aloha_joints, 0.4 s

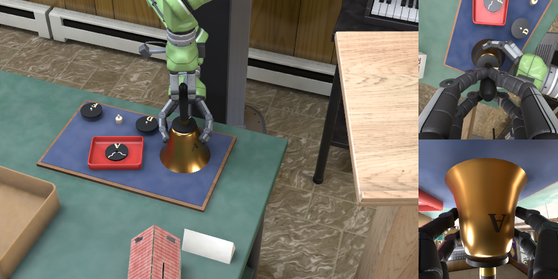R joints -23 -8 15 81 133 48 121, 594 -78 72, 81 -5 -58, 6 100 0, 79, tips 19 -49 147, 18 46 146, -18 40 147, -18 -43 147. L joints -28 49 3 56 129 136 159, 595 -80 210, 0 0 -100, -100 -3 0, 0, tips 19 5 146, 18 -6 146, -18 -6 146, -18 6 146. Torso joints 790. Base. Camera 1614 -53 1065, -71 2 -70, 2 100 1
[-0.496, 0.849, 0.047, 0.972, 2.246, 2.376, 2.779, 0.00, 0.019, 0.005, 0.146, 0.018, -0.006, 0.146, -0.018, -0.006, 0.146, -0.018, 0.006, 0.146, -0.408, -0.139, 0.257, 1.412, 2.327, 0.841, 2.103, 0.63, 0.019, -0.049, 0.147, 0.018, 0.046, 0.146, -0.018, 0.040, 0.147, -0.018, -0.043, 0.147, 0.790, 0.000, 0.000, 0.000]

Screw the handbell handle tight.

[-0.497, 0.820, 0.122, 0.917, 2.259, 2.359, 1.970, 0.00, 0.018, -0.023, 0.127, 0.018, 0.033, 0.117, -0.018, 0.034, 0.117, -0.018, -0.032, 0.117, -0.410, -0.137, 0.254, 1.410, 2.320, 0.835, 2.113, 0.51, 0.019, -0.028, 0.146, 0.018, 0.011, 0.140, -0.018, 0.013, 0.142, -0.018, -0.012, 0.141, 0.790, 0.000, 0.000, 0.000]
